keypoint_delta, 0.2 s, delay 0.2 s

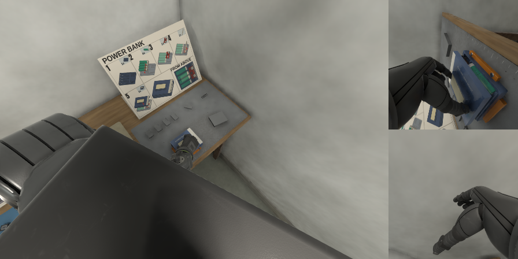R 249 29 306, -42 27 87, 91 13 40, 81, tips 13 -10 103, 18 89 104, 3 90 105, -11 90 102, -24 88 86. L -39 618 251, -42 75 51, -77 0 -64, 39, tips 12 -4 105, 12 -74 106, 5 -38 53, -9 -36 47, -18 -35 43. Base. Head 28 63. Camera 666, 0 89 45, 100 0 0

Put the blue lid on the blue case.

R500500500r500500500 L502524499509498509485498490t501474497i502527497m500500500r500500500l500500500 B500500500
